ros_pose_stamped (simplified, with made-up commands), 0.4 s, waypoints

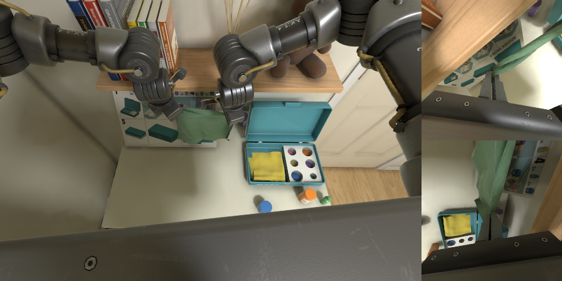R 522 -105 1080, 37 -4 -93, 91 23 36, 2. L 547 82 1089, 37 -6 -93, -79 -55 -28, 5. Base. Head -6 60. Camera 117 -6 1619, 49 -5 -87, -10 -99 0
right_pose: {position: {x: 0.5220, y: -0.1054, z: 1.0797}, orientation: {x: 0.612, y: 0.767, z: 0.102, w: 0.163}}
right_gripper: {position: 0.0018}
left_pose: {position: {x: 0.5465, y: 0.0816, z: 1.0893}, orientation: {x: -0.861, y: 0.471, z: -0.180, w: 0.066}}
left_gripper: {position: 0.0047}
base: {forward: 0.0000, left: 0.0000, turn_left: 0.000}
head: {pan: -0.101, tilt: 1.052}

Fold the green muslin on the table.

right_pose: {position: {x: 0.5215, y: -0.1068, z: 1.0791}, orientation: {x: 0.613, y: 0.766, z: 0.100, w: 0.164}}
right_gripper: {position: 0.0000}
left_pose: {position: {x: 0.5461, y: 0.0827, z: 1.0884}, orientation: {x: -0.861, y: 0.470, z: -0.179, w: 0.068}}
left_gripper: {position: 0.0072}
base: {forward: 0.0001, left: 0.0000, turn_left: 0.000}
